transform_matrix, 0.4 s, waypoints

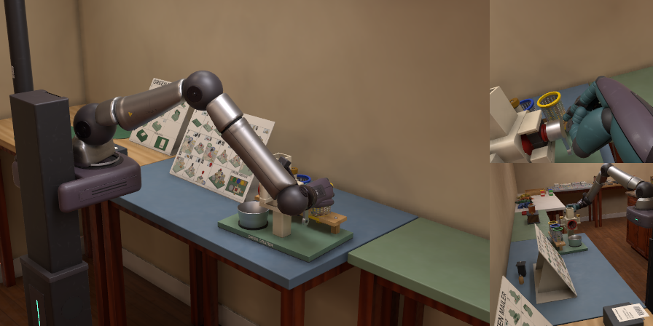R 479 -417 1073, 47 72 -51, 88 -40 25, 0, tips 21 44 81, 18 48 124, 6 43 75, -10 40 66, -22 39 60. Base. Camera -859 -1553 1759, 65 68 -32, 72 -69 0
matrix: 0.027 0.882 0.470 0.479 0.571 -0.400 0.717 -0.417 0.821 0.249 -0.514 1.073; gripper: 0.000; thumb: 0.021 0.044 0.081; index: 0.018 0.048 0.124; middle: 0.006 0.043 0.075; ring: -0.010 0.040 0.066; little: -0.022 0.039 0.060
base: 0.000 0.000 0.000

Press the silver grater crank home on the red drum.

matrix: 0.264 0.899 0.350 0.489 0.381 -0.430 0.818 -0.423 0.886 -0.083 -0.457 1.060; thumb: 0.021 0.044 0.080; index: 0.017 0.048 0.124
